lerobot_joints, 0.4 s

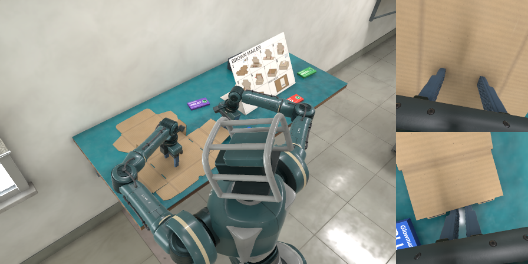R joints 88 67 -88 95 94 -77 -65, 500 -345 19, 17 18 -97, 98 4 18, 12. L joints 94 7 -95 76 95 -87 -18, 485 -23 15, 0 1 -100, -100 -5 0, 59. Torso joints 247. Base. Camera -300 463 1128, 54 -44 -71, -63 -78 0
{"right_j1.pos": 88.1, "right_j2.pos": 66.6, "right_j3.pos": -88.0, "right_j4.pos": 94.7, "right_j5.pos": 93.8, "right_j6.pos": -76.8, "right_j7.pos": -65.5, "right_grip.pos": 11, "left_j1.pos": 93.8, "left_j2.pos": 7.1, "left_j3.pos": -95.4, "left_j4.pos": 76.3, "left_j5.pos": 94.8, "left_j6.pos": -86.5, "left_j7.pos": -18.3, "left_grip.pos": 54, "t1.pos": 247.2, "forward.pos": 0.0, "left.pos": 0.0, "turn_left.pos": 0.0}

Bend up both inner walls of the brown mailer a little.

{"right_j1.pos": 89.5, "right_j2.pos": 63.5, "right_j3.pos": -84.6, "right_j4.pos": 85.8, "right_j5.pos": 105.6, "right_j6.pos": -84.6, "right_j7.pos": -71.8, "right_grip.pos": 11, "left_j1.pos": 92.9, "left_j2.pos": 7.0, "left_j3.pos": -96.0, "left_j4.pos": 76.0, "left_j5.pos": 94.5, "left_j6.pos": -86.1, "left_j7.pos": -18.5, "left_grip.pos": 54, "t1.pos": 246.6, "forward.pos": 0.0, "left.pos": 0.0, "turn_left.pos": 0.0}
